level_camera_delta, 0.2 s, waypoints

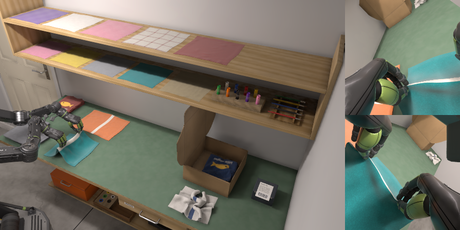R -729 1282 1475, 13 99 -2, 99 -14 -8, 0, tips 16 46 121, 22 58 125, 4 58 124, -13 55 121, -28 57 109. L -658 1280 1604, 14 99 -3, -98 15 13, 0, tips 17 -43 122, 22 -57 125, 4 -54 124, -12 -51 122, -27 -53 110. Base. Camera 1384, 0 58 82, 100 0 0

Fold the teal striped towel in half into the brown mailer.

R499496500t501510495i499490496m500497499r500500500 L500494501t501488495i499511496m500502499r500500500l500500500 B500500500
